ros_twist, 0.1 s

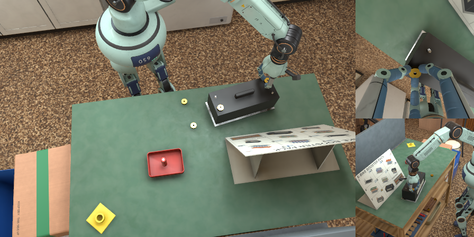R 520 345 117, 0 1 -100, -22 -98 -1, 18, tips 0 -17 146, 16 8 146, -14 8 146. Base. Camera 850 -241 1097, -35 18 -92, 51 86 -3

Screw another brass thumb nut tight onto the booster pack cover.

twist: {linear: {x: 0.000, y: 0.000, z: 0.000}, angular: {x: 0.00, y: 0.01, z: -1.52}}
gripper: {position: 0.005}
thumb: {thumb_x: 0.000, thumb_y: -0.072, thumb_z: 0.031}
index: {index_x: 0.092, index_y: 0.057, index_z: 0.040}
middle: {middle_x: -0.089, middle_y: 0.042, middle_z: 0.040}
cmd_vel: {linear: {x: 0.000, y: 0.000}, angular: {z: 0.00}}
